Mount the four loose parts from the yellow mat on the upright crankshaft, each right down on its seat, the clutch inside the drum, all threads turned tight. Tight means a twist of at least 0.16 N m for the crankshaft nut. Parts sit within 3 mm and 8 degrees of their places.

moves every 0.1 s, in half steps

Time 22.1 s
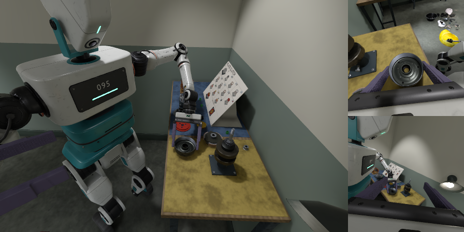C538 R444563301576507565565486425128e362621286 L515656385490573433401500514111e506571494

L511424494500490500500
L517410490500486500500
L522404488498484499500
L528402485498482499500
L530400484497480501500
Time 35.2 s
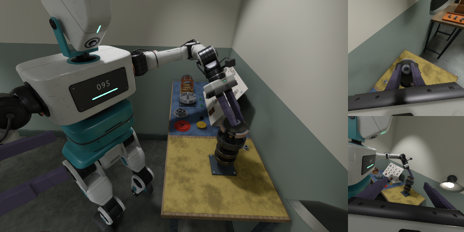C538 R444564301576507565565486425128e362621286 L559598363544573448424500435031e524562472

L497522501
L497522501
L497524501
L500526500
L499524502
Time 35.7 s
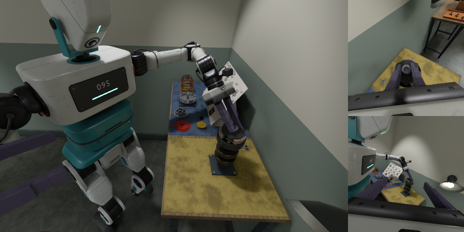C538 R444564300576507565565486425128e362621286 L559606363544573448424500435031e524565472

L499522502
L497516501
L497514501
L498508499
L500504500
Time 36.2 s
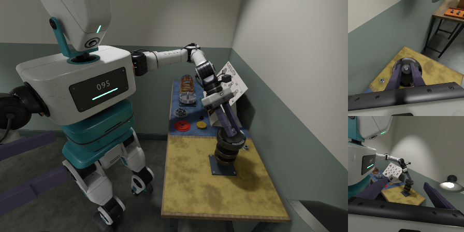C538 R444564300576507565565486425128e362621286 L559611363544573448424500435031e524567473

L497500501
L499500502
hold
hold
L499496502
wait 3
L500500500500500500530
hold
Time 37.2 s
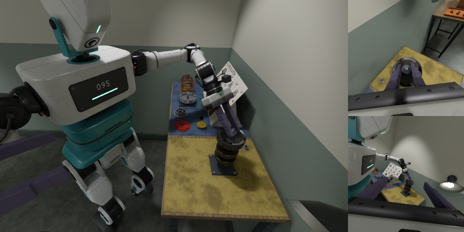C538 R444563301576507565565486425128e362621286 L559611363544573448424500435031e524567473

hold
hold
L498502499500500500500
hold
L497498501
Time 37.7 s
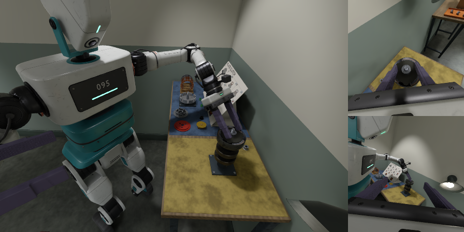C538 R444564301576507565565486425128e362621286 L559611363545573448424500435061e524567473

L496488505
L494472510502500501500
L495456517505502498500
L505450524511510494500
L525456534523520490500
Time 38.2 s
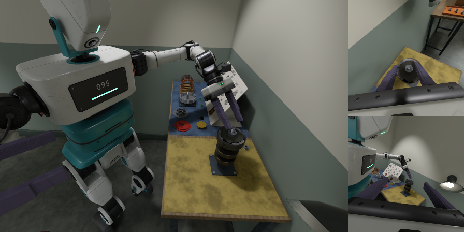C538 R444563301576507565565486425128e362621286 L560601368544575450421507440061e523564475

L550470542535530484490
L574486547546544482500
L590500550553554481500
L594508551556562484500
L587520551555564486500e518484462
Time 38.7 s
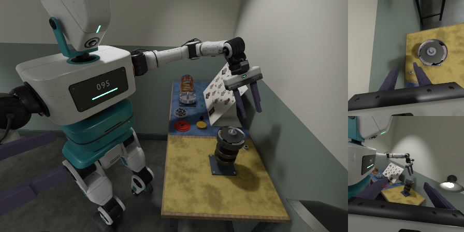C538 R444563301576507565565486425128e362621286 L581599381537587468407537493051e525561469

L571538542552566489500
L554560533548568494500
L534586522544570498500
L521604517540572501500
L514610514537574504500
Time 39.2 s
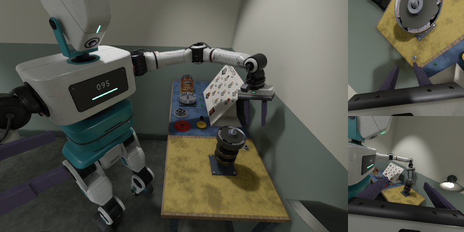C538 R444563301576507565565486425128e362621286 L592621388523596486428527564051e530562457

L513610512533574509500
L511612511527576513500
L509608510522574515500
L509598510517568516500
L508582507512558513500
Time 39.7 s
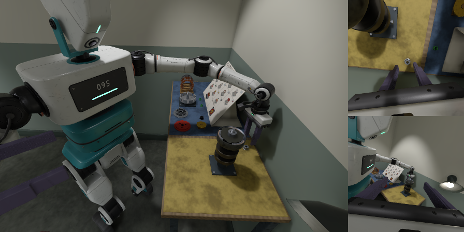C538 R444563301576507565565486425128e362621286 L595650391504600498484502599051e533572440

L506558507507542509500
L504534506502526505500
L503514503501512503500
hold
hold
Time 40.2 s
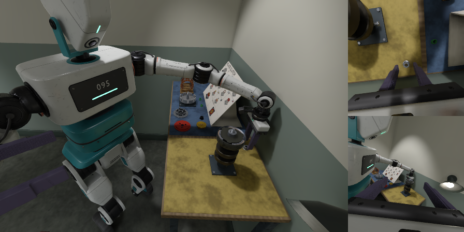C538 R444564300576507565565486425128e362621286 L596656392500600500501500600051e533577431

hold
hold
L500508500
L500518500
L500526500
L500528500
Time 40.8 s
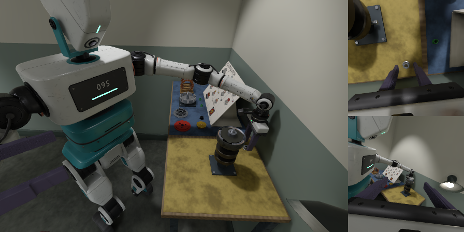C538 R444563301576507565565486425128e362621286 L596659392500600500501500600051e533579430

L500522500
L500512500
hold
L500502500
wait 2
L500500500500500500460
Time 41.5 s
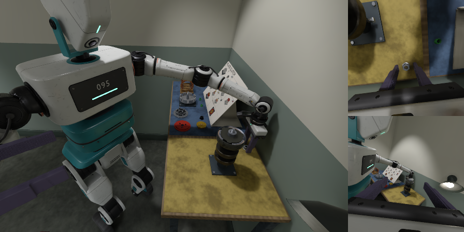C538 R444563301576507565565486425128e362621286 L596663392500600500501500600051e533580430

L500500500500500500460
L500500500500500500460
L500500500500500500460
L500500500500500500478
hold
L500498500
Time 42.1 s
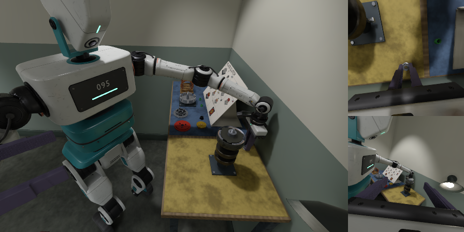C538 R444563301576507565565486425128e362621286 L596663392500600500501500600021e533580430

L500490500
L500476500500498500500
L496460498500486500500
L491444496500470500500
L487434490500450500500
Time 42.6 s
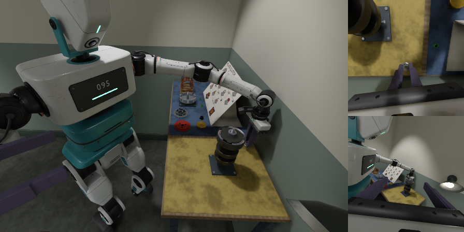C538 R444563301576507565565486425128e362621286 L594653391500600500484500599021e533576433

L482428486500430500500
L476426484499416502500
Re500498500 L474426483499408502500e500460515
L474426483499404502500
L474426483500404500500
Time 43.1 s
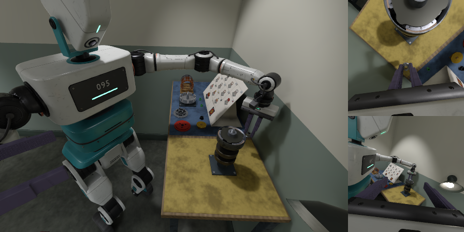C538 R444563300576507565565486425128e362621286 L588632386500600500417500555021e534566438

L475426481500404500500
L475426481499404502500
L475426481499404502500
L475426481500404500500
L473428481500404500500
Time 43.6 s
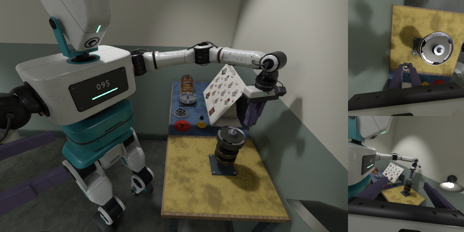C538 R444563301576507565565486425128e362621286 L581612381501600500405501468021e533557438

L472432480499404502500
L466442478499404502500
L459456473500404500500e493470495
L450474464502404501500e494478493
L441488459499404502500
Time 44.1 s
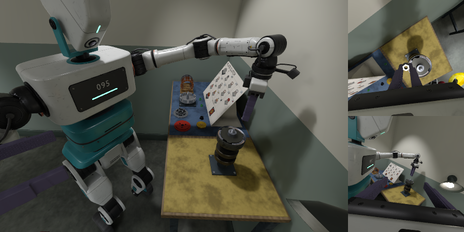C538 R444563301576507565565486425128e362621286 L570600374500600500466500406021e532550436

L438496455499404502500
L437500457500408500500
L444504462500420500500
L458506470499436502500
L473508482499458502500
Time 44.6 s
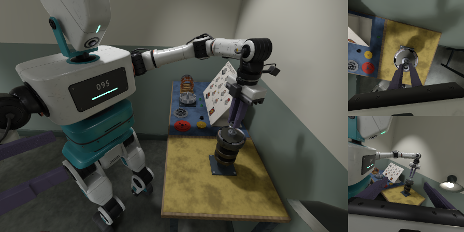C538 R444563300576507565565486425128e362621286 L555600364500600500537500407021e531549434

L487510490499478502500
L495506496
L498502499500498500500
hold
hold
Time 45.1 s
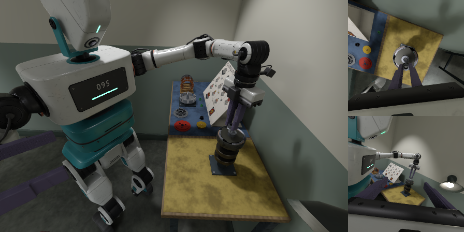C538 R444563301576507565565486425128e362621286 L554602363500600500543500410021e531549433

L507502503
L513504505
L516508509
L518510509
L512512507
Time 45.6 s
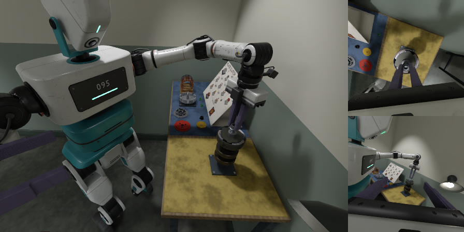C538 R444563301576507565565486425128e362621286 L558603365500600500543500410021e532550434

L506514502
L502514501
L500512500
L500508500
L500506500
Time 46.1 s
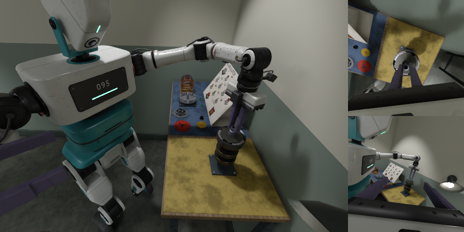C538 R444563301576507565565486425128e362621286 L558607365500600500543500410021e532552435

hold
hold
L500502500500546500500
L500502500501594498500
L500502500501610498500e500500500
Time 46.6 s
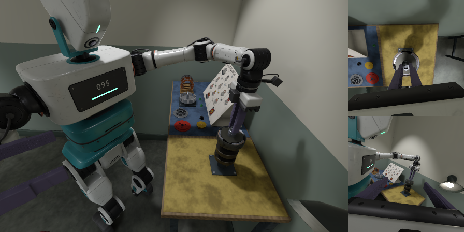C538 R444563301576507565565486425128e362621286 L558607365500600500500500400021e532553434

L499502502500610500500
L499502502500610500500
L499502502500612500500
L499502502500612500500
L501502503500610500500
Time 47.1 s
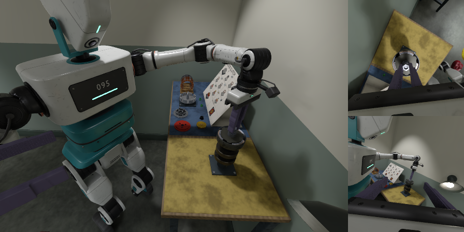C538 R444564300576507565565486425128e362621286 L558607365500600500413500450021e532554434

L501502503500610500500
L501502503501612498500
L501502503501612498500e500496500
L501502503500610500500
L501502503500610500500
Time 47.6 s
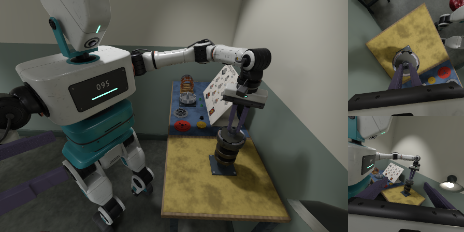C538 R444564300576507565565486425128e362621286 L558607365500600500414500551021e533554434

L501502503501612498500
L501502503501612498500
L501502503500610500500
L503502503500610500500
L503502503501612498500
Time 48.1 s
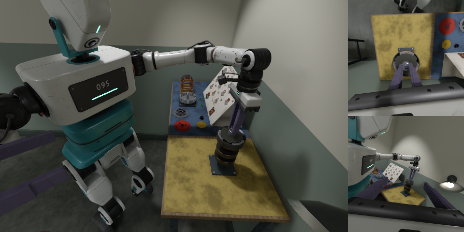C538 R444563300576507565565486425128e362621286 L558607365500600500501500600021e533556434

L504502502501610498500
L502502501501610498500
L502502501501612498500e500496500
L502502501500604500500
L502502501500564500500
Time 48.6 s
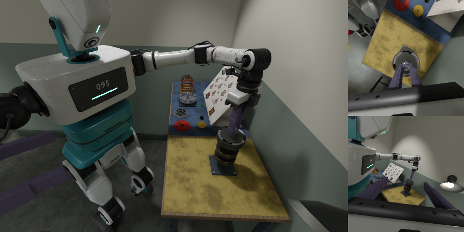C538 R444563300576507565565486425128e362621286 L558607365500600500584500554021e533556434

L502502501501522498500
hold
hold
L502502501500500500514
hold
hold
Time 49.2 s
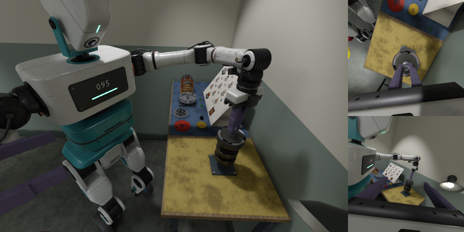C538 R444563300576507565565486425128e362621286 L558607365500600500586500550021e533556434

hold
hold
hold
L500498500500472500500
L500496500500426500500
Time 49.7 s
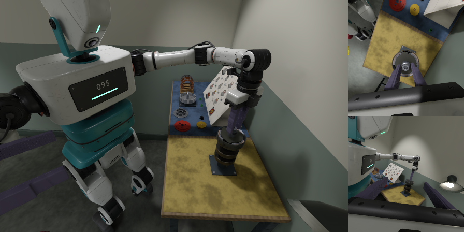C538 R444563301576507565565486425128e362621286 L558607365500600500582500557035e533556434

L498496499500396500500
L498498499500386500500
L500500500500386500500
L500500500500386500500
L500500500500384500500e498494504
